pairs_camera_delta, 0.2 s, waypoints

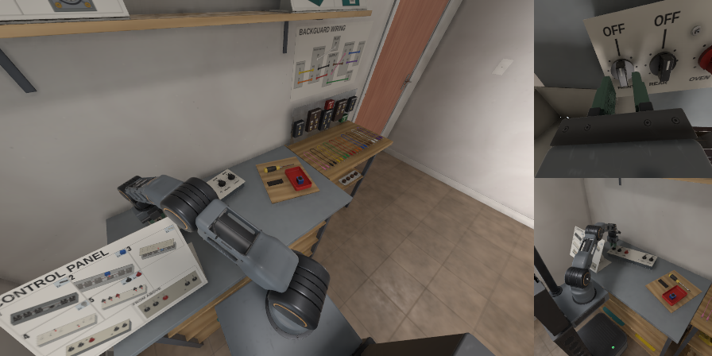R -452 171 740, -1 71 70, 66 -52 54, 28. Base. Camera 751, 0 -71 -71

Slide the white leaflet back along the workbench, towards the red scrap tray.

position x=+0 y=-26 z=-31 rotation rx=-2.0 ry=-3.5 rz=-3.8 grip=+3 | base forward=+0 left=+0 turn_left=+0.0
